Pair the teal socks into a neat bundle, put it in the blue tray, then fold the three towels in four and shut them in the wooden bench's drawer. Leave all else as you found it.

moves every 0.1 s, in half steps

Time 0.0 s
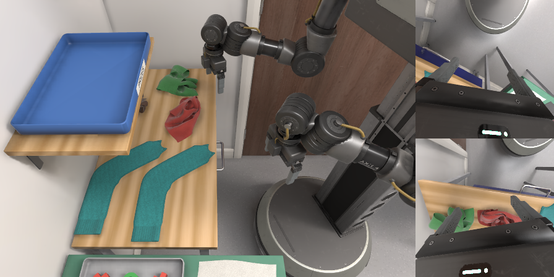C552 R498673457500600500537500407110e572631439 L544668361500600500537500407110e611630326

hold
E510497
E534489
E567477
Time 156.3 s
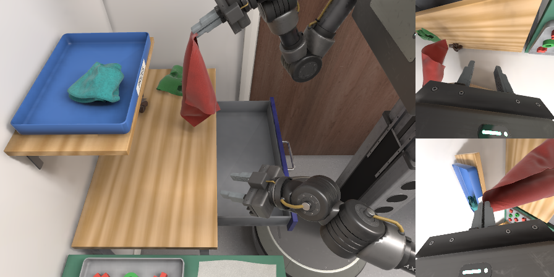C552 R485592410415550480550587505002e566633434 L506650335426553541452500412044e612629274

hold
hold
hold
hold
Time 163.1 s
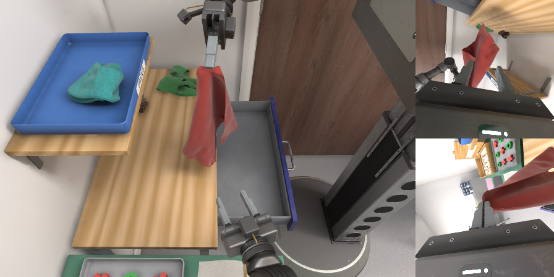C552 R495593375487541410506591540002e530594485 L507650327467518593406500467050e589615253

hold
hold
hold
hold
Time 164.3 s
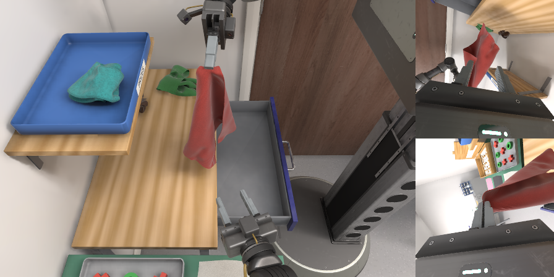C552 R495593375487541410506591540002e530594485 L507649327467518593406500467050e589615253

hold
hold
hold
hold
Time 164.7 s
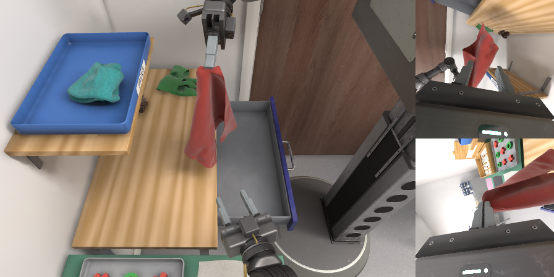C552 R495593375487541410506591540002e530594485 L507649327467518593406500467050e589615253

hold
hold
hold
hold
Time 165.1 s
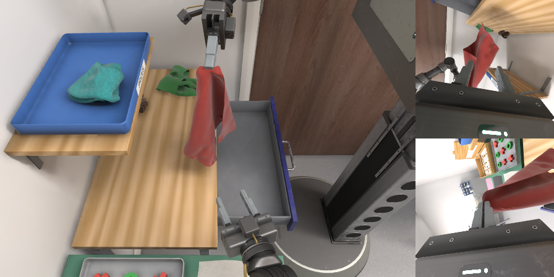C552 R495593375487541410506591540002e530594485 L507649327467518593406500467050e589615253

hold
hold
hold
hold
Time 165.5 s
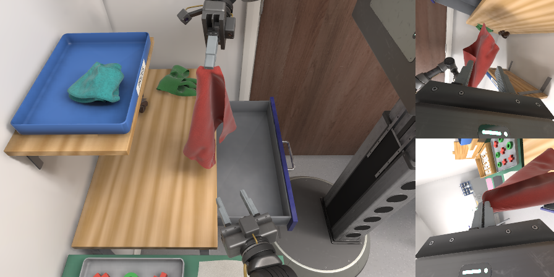C552 R495593375487541410506591540002e530594485 L507649327467518593406500467050e589615253

hold
hold
hold
hold
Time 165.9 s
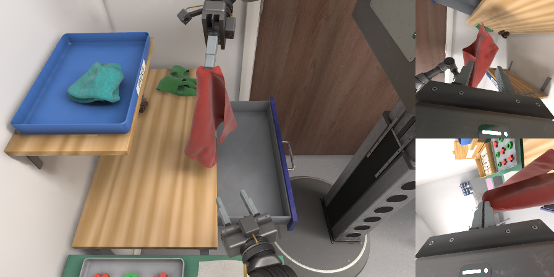C552 R495593375487541410506591540002e530594485 L507649327467518593406500467050e589615253

hold
hold
hold
hold
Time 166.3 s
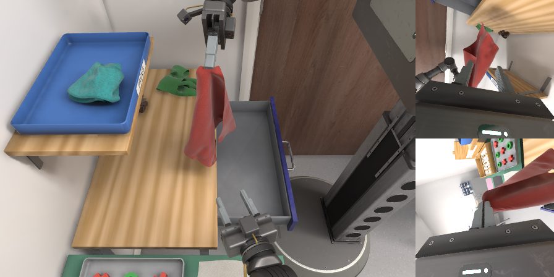C552 R495593375487541410506591540002e530594485 L507649327467518593406500467050e589615253

hold
hold
hold
hold
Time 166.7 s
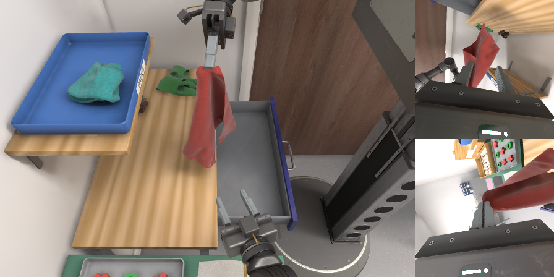C552 R495593375487541410506591540002e530594485 L507649327467518593406500467050e589615253

hold
hold
hold
hold
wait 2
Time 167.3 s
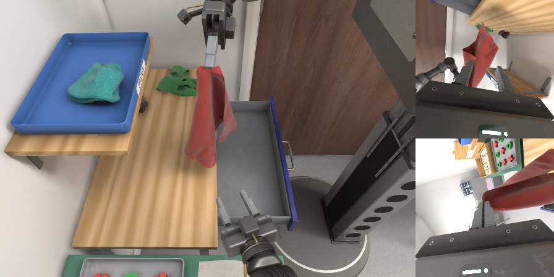C552 R495593375487541410506591540002e530594485 L507649327467518593406500467050e589615253

hold
hold
hold
hold
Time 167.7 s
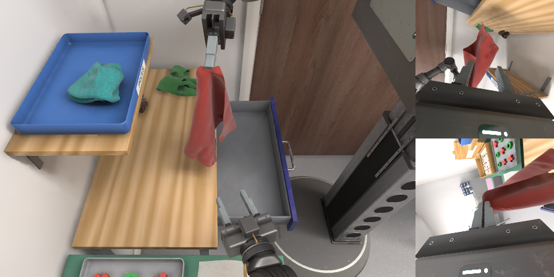C552 R495593375487541410506591540002e530594485 L507649327467518593406500467050e589615253

hold
hold
hold
hold
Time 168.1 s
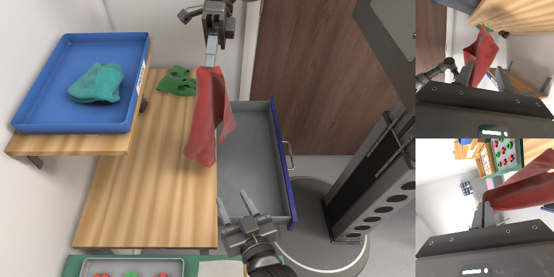C552 R495593375487541410506591540002e530594485 L507649327467518593406500467050e589615253

hold
hold
hold
hold
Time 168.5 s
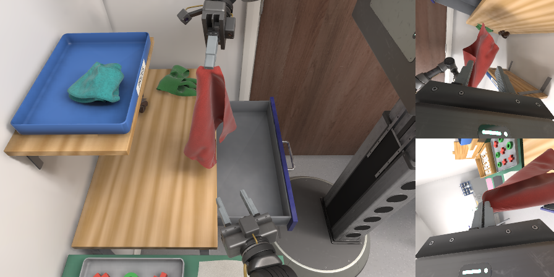C552 R495593375487541410506591540002e530594485 L507649327467518593406500467050e589615253

hold
L500498504502504500500
L499498510502506502497
L498496516504508502500
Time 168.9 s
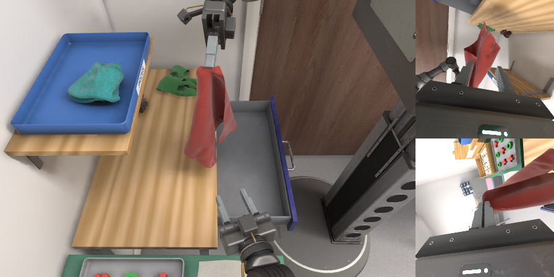C552 R495593375487541410506591540002e530594485 L507649329470516594405500470050e587615253

L498494522504510500500
L497490530504512500500
L496488537506512501500
L494488539506512501500
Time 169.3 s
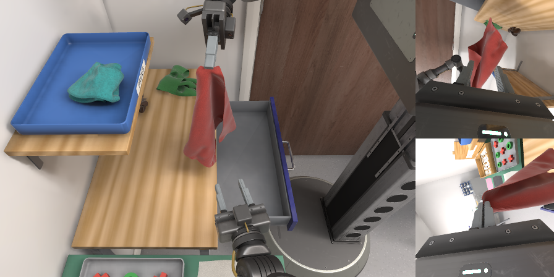C552 R495593375487541410506591540002e530594485 L506647335478512597403501478047e581616256

L494488541504512502500
L497486543504512502497
L496486541506514501500
L496488539506514501500
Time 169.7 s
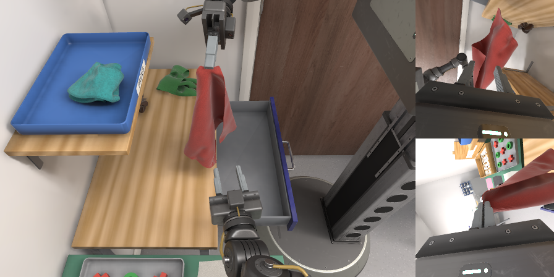C552 R495593375487541410506591540002e530594485 L505645343486509599401500486044e574617260

L494490537504512502500
L496490533504510500500
L497490528504510500500
L498494520504510502500
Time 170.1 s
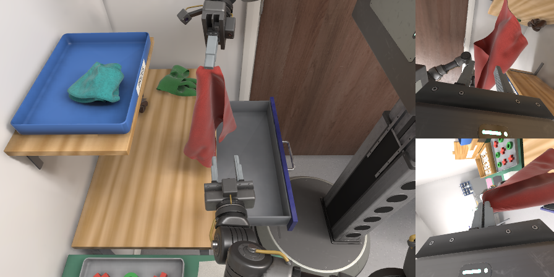C552 R495593375487541410506591540002e530594485 L504643350494505600400500494044e567617264

L497496512504508502497
hold
hold
hold
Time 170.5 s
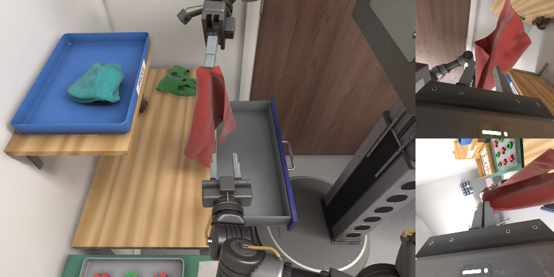C552 R495593375487541410506591540002e530594485 L504642352498503600400500498041e563617266

hold
hold
hold
L500500504
L501500510
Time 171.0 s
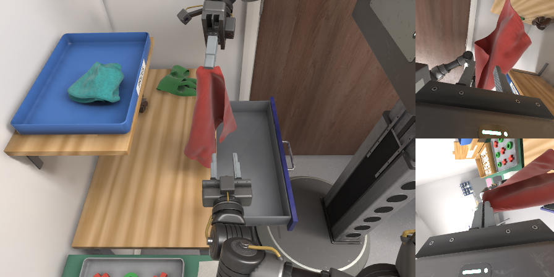C552 R495593375487541410506591540002e530594485 L504642352498503600400500498041e563617266

L504500516
L504500522
L503500528
L503500530
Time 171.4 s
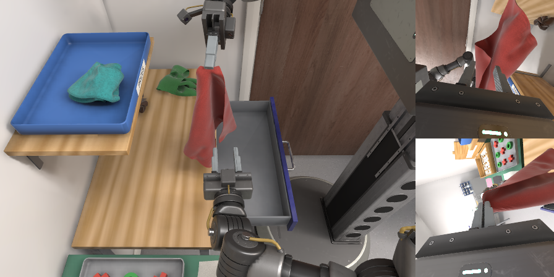C552 R495593375487541410506591540002e530594485 L505642356498503600400500498041e564618268

L503502532
L504502534
L504500534
L503500530
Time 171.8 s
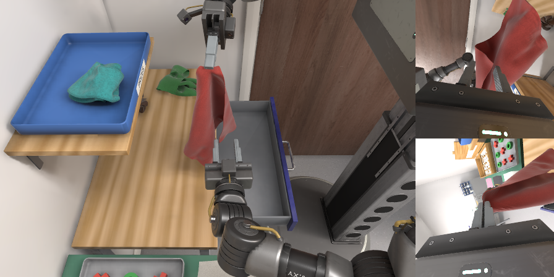C552 R495593375487541410506591540002e530594485 L505642364498503600400500498041e564621272

L503500528
L503500524
L502500518
L501500512
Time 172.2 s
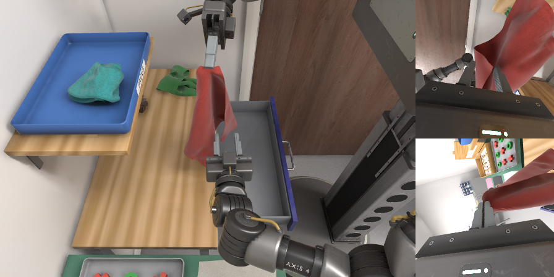C552 R495593375487541410506591540002e530594485 L506643369498503600400500498041e564622275

hold
hold
hold
hold
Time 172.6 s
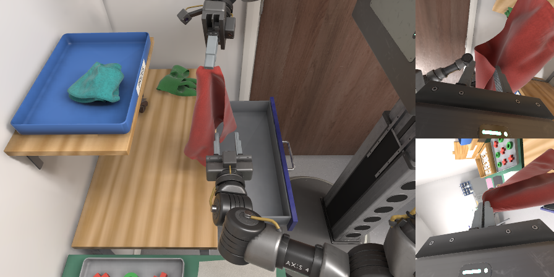C552 R495593375487541410506591540002e530594485 L506643369498503600400500498041e564623275

hold
hold
hold
hold
L500500500500500500495
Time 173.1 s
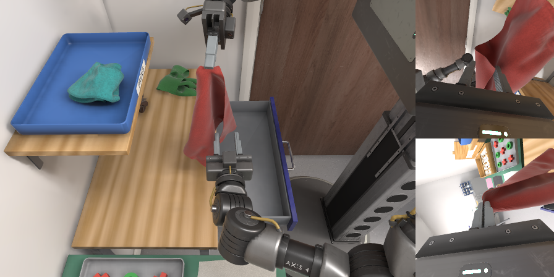C552 R495593375487541410506591540002e530594485 L506643369498503600400500498041e564623275

L498500502500500500489
L496500502
L494500503500500500493
L494500503
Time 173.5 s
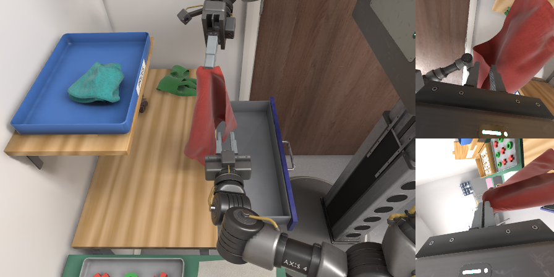C552 R495593375487541410506591540002e530594485 L505643370498503600400500498023e563622276

L492500505500500500494
L492502505
L494502505500500500494
L496500502
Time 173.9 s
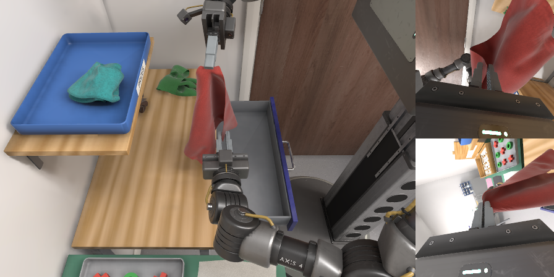C552 R495593375487541410506591540002e530594485 L503643371498503600400500498011e561622277

hold
L498500500
L498500500500500500496
hold
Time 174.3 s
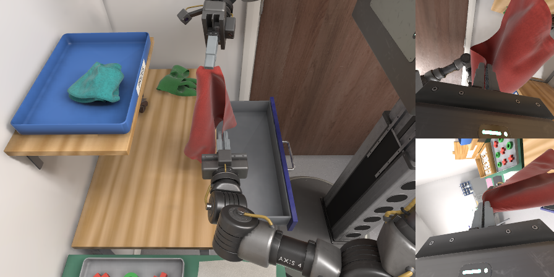C552 R495593375487541410506591540002e530594485 L503643371498503600400500498005e561622277

hold
hold
L502500500500500500495
hold
